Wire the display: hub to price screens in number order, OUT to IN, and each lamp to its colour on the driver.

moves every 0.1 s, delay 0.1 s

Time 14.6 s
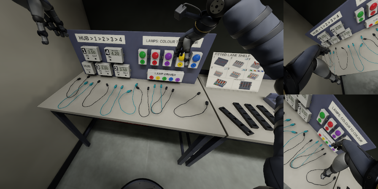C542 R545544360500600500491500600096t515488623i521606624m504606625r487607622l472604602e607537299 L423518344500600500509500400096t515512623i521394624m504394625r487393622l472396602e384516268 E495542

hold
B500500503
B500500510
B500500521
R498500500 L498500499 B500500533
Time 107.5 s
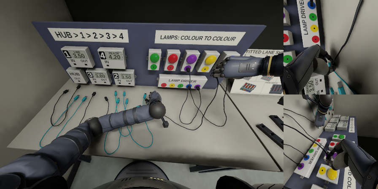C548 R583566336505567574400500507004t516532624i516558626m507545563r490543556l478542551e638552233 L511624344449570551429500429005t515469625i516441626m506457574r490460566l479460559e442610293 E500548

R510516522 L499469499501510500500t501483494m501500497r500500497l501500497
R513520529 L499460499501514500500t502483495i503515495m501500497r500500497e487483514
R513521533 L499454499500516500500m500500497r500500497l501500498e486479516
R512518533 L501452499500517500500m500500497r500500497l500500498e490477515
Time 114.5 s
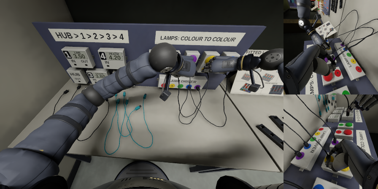C548 R591578362505567574400500507013t515528624i515566625m507544568r490541563l479539557e636554252 L541566338506567574400500507004t516468624i517442626m507455563r490457556l478458551e449575312 E500548

R501489488m499499504r500500502l500500502 L506514509
R508484478 L511524516e497501500
R516482471m500501502 L516532522e498501500
R524485466r500499501 L516539524
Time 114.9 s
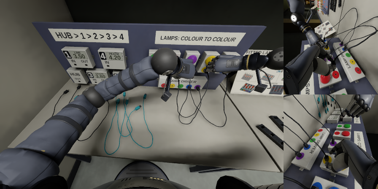C548 R592574356505567574400500507017t515524624i515570625m506542573r490541565l478539559e637553248 L544572342505567574400500507004t516468624i517442626m507455563r490457556l478458551e449576312 E500548

R529489463 L516546522e502515495
R531493464 L512550517e498511496
R530495467 L507552511e496516494
R524497475 L502552509e496522492
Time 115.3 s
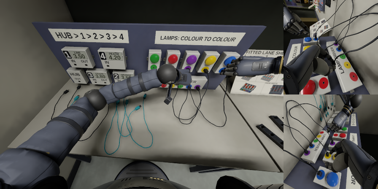C548 R604569341505567574400500507018t515524624i515570625m506543574r490540566l478539559e638552231 L551592352505567574400500507004t516468624i517442626m507455563r490457556l478458551e449581310 E500548

R517498482 L500549510
R509500491 L501535514
R504500497 L501519517
L501507512
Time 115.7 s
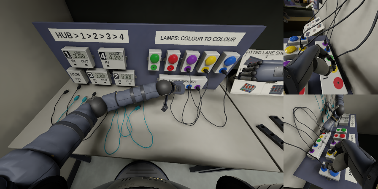C548 R612568333505567574400500507018t515524624i515570625m506543574r490540566l478539559e637551222 L552611357505567574400500507004t516468624i517442626m507455563r490457556l478458551e449589307 E500548

L500502505
R499500500
hold
hold
Lt503484495
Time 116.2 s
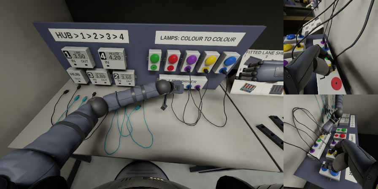C548 R613568333505567574400500507018t515524624i515570625m506543574r490540566l478539559e637551222 L552613360506567574400500507004t516468624i517442626m507455563r490457556l478458551e449589307 E500548

L500499500500501500500
L501499502500504500500
L501498504500505500500
L500498505500503500500
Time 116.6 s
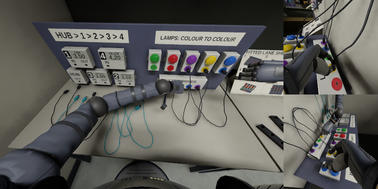C548 R612568333505567574400500507018t515524624i515570625m506543574r490540566l478539559e637551222 L552613360507567574400500510004t517468624i517442626m507455563r490457556l478458551e449588308 E500548

L500499505
L500500505
L499500506
L499501507
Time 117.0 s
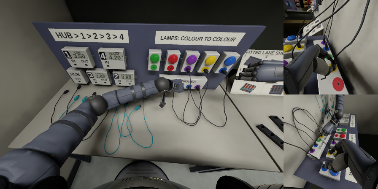C548 R612568333505567574400500507018t515524624i515570625m506543574r490540566l478539559e637551222 L553612362509567573401500513004t518468624i517442626m507455563r490457556l478458551e449587308 E500548

L498501507t499484495
hold
hold
L498502502
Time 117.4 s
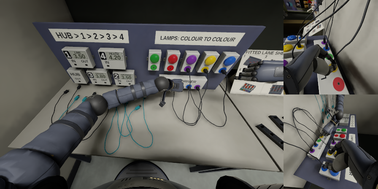C548 R612568333505567574400500507018t515524624i515570625m506543574r490540566l478539559e637551223 L553612363510567573401501513004t519467624i517442626m507455563r490457556l478458551e449586309 E500548

L499501497
L499501493
L499500491
L499500493
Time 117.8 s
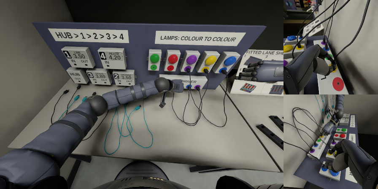C548 R612568333505567574400500507018t515524624i515570625m506543574r490540566l478539559e637551222 L552612361509567574401500512004t517468624i517442626m507455563r490457556l478458551e449587308 E500548

hold
hold
hold
L499501503
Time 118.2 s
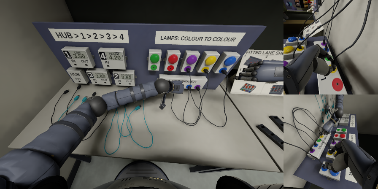C548 R612568333505567574400500507018t515524624i515570625m506543574r490540566l478539559e637551222 L552612359509567574401500512004t517468624i517442626m507455563r490457556l478458551e448588308 E500548

L499501505
L499500506
L500500506
L500500506
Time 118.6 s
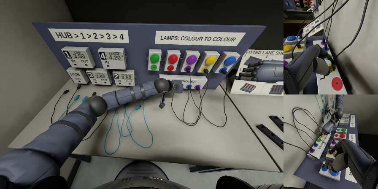C548 R612568333505567574400500507018t515524624i515570625m506543574r490540566l478539559e637551222 L552613361509567574401500512004t517468624i517442626m507455563r490457556l478458551e448587308 E500548

L499500506
L498500507
L498501508
L498502508
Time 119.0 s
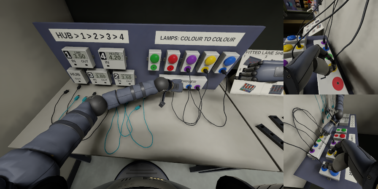C548 R612568333505567574400500507018t515524624i515570625m506543574r490540566l478539559e637551223 L552612363510567573401500513004t518467624i517442626m507455563r490457556l478458551e449587309 E500548

hold
Lt498485495i501517493
hold
hold
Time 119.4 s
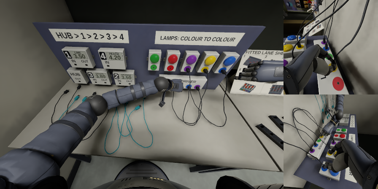C548 R612568333505567574400500507018t515524624i515570625m506543574r490540566l478539559e637551223 L552612363510567573401501513004t518467624i516442626m507455563r490457556l478458551e449587309 E500548

L498502503
L498502498
L498502494
L498501491
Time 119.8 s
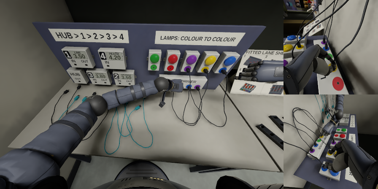C548 R612568333505567574400500507018t515524624i515570625m506543574r490540566l478539559e637551222 L552613362510567574401500513004t517468624i516442625m507455563r490457556l478458551e448587308 E500548

L499500493
hold
hold
hold
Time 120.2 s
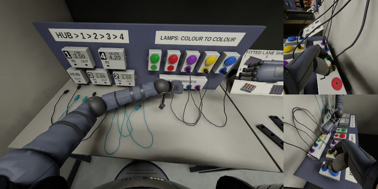C548 R612568333505567574400500507018t515524624i515570625m506543574r490540566l478539559e637551222 L552613359509567574401500512004t516468624i516442625m507455563r490457556l478458551e448588308 E500548

L501499500
L503498501
L502499503499500500500
L501500505
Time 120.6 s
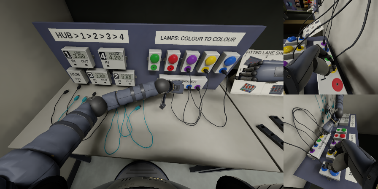C548 R612568333505567574400500507018t515524624i515570625m506543574r490540566l478539559e637551222 L553613360509567573401500512004t516468624i516442625m507455563r490457556l478458551e448588308 E500548

L500500506
L499499505
L499500505
L498500506
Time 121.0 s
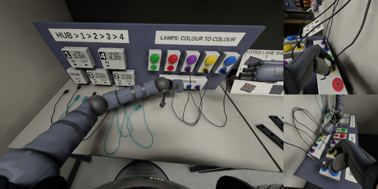C548 R612568333505567574400500507018t515524624i515570625m506543574r490540566l478539559e637551222 L553612362509568573401500513004t516468624i516442625m507455563r490457556l478458551e449587308 E500548

hold
L499501505
hold
hold
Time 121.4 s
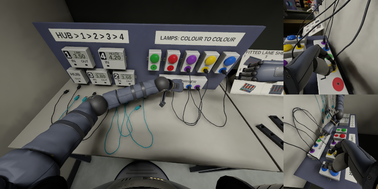C548 R612568333505567574400500507018t515524624i515570625m506543574r490540566l478539559e637551223 L553612362510568573401500513004t517468624i516442625m507455563r490457556l478458551e449587309 E500548

L498502507t499480493i504519492
L497502509t501469486i506530484r500500501
L497502511t501465483i506533481
L497502512
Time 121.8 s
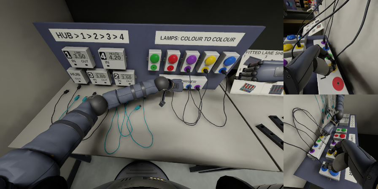C548 R612568333505567574400500507018t515524624i515570625m506543574r490540566l478539559e637551223 L552612363510568573401500513003t517467624i518442625m507455563r490457556l478458551e449586309 E500548

L497502512i506534481r500500499
L496502514
L495503516
L495503517t502467484i507535480
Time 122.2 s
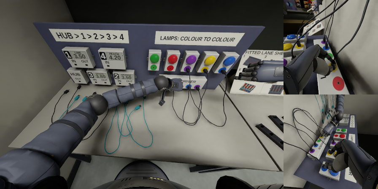C548 R612567333505567574400500507018t515524624i515570625m506543574r490540566l478539559e637551223 L552612365510568572401501513002t518466623i516442625m507455563r490457556l478458551e449586310 E500548

L494504519
L494503517
L494503517
hold
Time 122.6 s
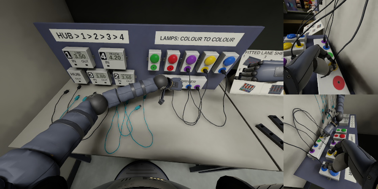C548 R612567333505567574400500507018t515524624i515570625m506543574r490540566l478539559e637551224 L552612366511568572401501514002t520466623i517442625m507455563r490457556l478458551e449585310 E500548

L494504517
hold
L494504516
L496503511
L497503505
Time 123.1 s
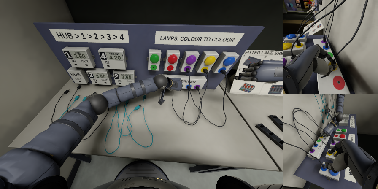C548 R612567333505567574400500507018t515524624i515570625m506543574r490540566l478539559e637551224 L552612366511568572401501514002t520466623i517442625m507455563r490457556l478458551e449585310 E500548

L499502499
L500501495
L500501495
hold
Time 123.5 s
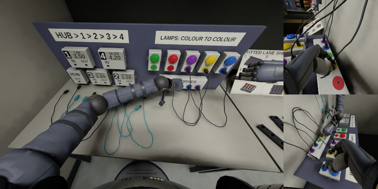C548 R612568333505567574400500507018t515524624i515570625m506543574r490540566l478539559e637551222 L552612363510568573401500513003t517467624i516442625m507455563r490457556l478458551e449586308 E500548

hold
L500499499
hold
hold
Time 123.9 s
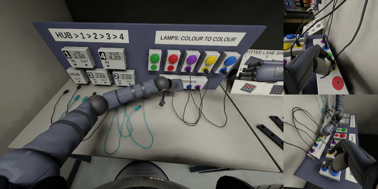C548 R612568333505567574400500507018t515524624i515570625m506543574r490540566l478539559e637551222 L552613363509568573401500512003t517467624i516442625m507455563r490457556l478458551e449586308 E500548

Lt505466483i507534481
L500500500
hold
hold
L500500499
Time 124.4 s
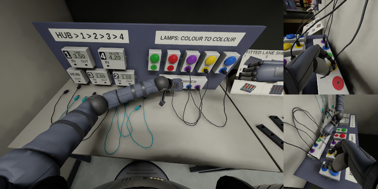C548 R612568333505567574400500507018t515524624i515570625m506543574r490540566l478539559e637551222 L552613364509568573401500512003t517467624i516442625m507455563r490457556l478458551e449586308 E500548

Lt505467484i507532482
Lt502483494i503517493
Lt500501500i501500500
Lt500502500i500499500
Lt500502500i499498500
Lt500503500i499497500
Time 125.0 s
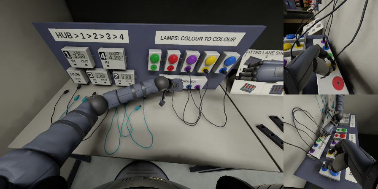C548 R612568333505567574400500507018t515524624i515570625m506543574r490540566l478539559e637551222 L552613364509568573401500512006t517469624i516440626m507455563r490457556l478458551e449586308 E500548

Lt500504500i500495500m500500502r500502502l500501502
Lt499503500i500495500m500500504r500501504l501502503
Lt499501500m500503506r500503505l501503504
Lm500501507r500501506l501501505
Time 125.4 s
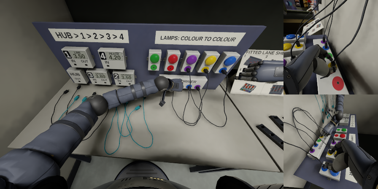C548 R612568333505567574400500507018t515524624i515570625m506543574r490540566l478539559e637551222 L552613364509568573401500512012t516473624i516436626m507456565r490458558l478459553e449586308 E500548

Lt499500500i499499500m500500504
R494501500 L499494496t499503500i499496500m499499504r500499503l500500503
R484504501 L497487488r500500502
R472507502 L489479483r500500502l500500502
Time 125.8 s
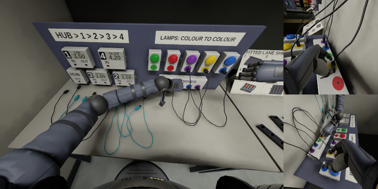C548 R612568333505567574400500507018t515524624i515570625m506543574r490540566l478539559e637551222 L552612363509568573401500512014t515473624i515433626m507457571r490459564l479461558e449586308 E500548

R461509502 L477474481i500499500m500500502
R453511503500498500500 L465475484
R450512503500495500500 L455481489
R450513503500493500500 L449486494500499500500
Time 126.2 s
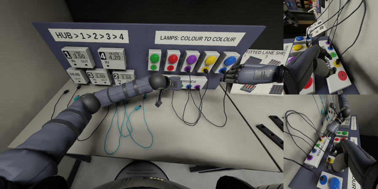C548 R596572334505567574400500506018t515524624i515570625m506543574r490540566l478539559e637551225 L543602355509568573401500512017t515476624i515430626m506457574r490459566l479461560e439585309 E500548

R449513503500493500500 L447488496
R449512503500493500500 L447489497
R450512503500493500500 L447489498
R450513504501493500500 L447490499
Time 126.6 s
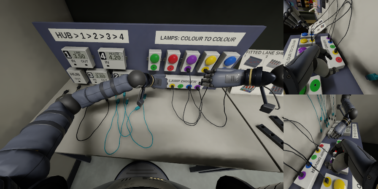C548 R574578335497567574400501496018t515524624i515570625m506543574r490540566l478539559e638552235 L521596353509567573401501512017t515476624i515430626m506457574r490459566l479461560e419583306 E500548

R449513504501493500500 L447490499
R449513503500493501500 L447490500500499501500
R450513503500493501500e490507541 L447489499
R450513503500492500500e487505543 L448489499
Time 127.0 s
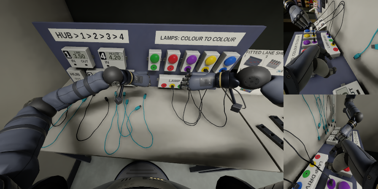C548 R552583337490567574401500486018t515524624i515570625m506543574r490540566l478539559e636556252 L498592352508567574401500511017t515476624i515430626m506457574r490459566l479461560e398579298 E500548

R450512503500492500500 L448490499
R450513503500493500500 L447491499500499500500
R450513503500494500500 L447489499
R450513503500493500500 L448489499
